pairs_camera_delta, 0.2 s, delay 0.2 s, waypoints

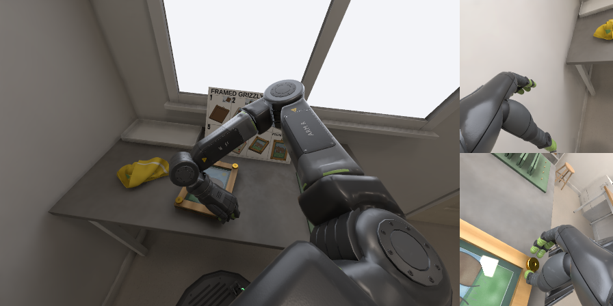R -23 192 508, -6 71 70, 95 25 -17, 31, tips 15 24 124, 23 70 125, 6 70 125, -10 40 66, -21 39 59. L -491 198 36, -6 71 71, 59 60 -55, 96, tips 15 12 123, 21 -106 124, 4 -106 125, -13 -107 122, -28 -104 102. Base. Head -36 41. Camera 542, 6 -71 -71

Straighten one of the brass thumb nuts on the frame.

R: position x=-1 y=-1 z=-1 rotation rx=+1.6 ry=-19.8 rz=-19.9 grip=+1 thumb thumb_x=+0 thumb_y=-1 thumb_z=+0 index index_x=+0 index_y=+1 index_z=+0 middle middle_x=-1 middle_y=+1 middle_z=+0 ring ring_x=+0 ring_y=-1 ring_z=-1 little little_x=-1 little_y=+0 little_z=-1 | L: position x=-1 y=+0 z=+0 | base forward=+0 left=+0 turn_left=+0.1 | head pan=+0.2 tilt=-0.1
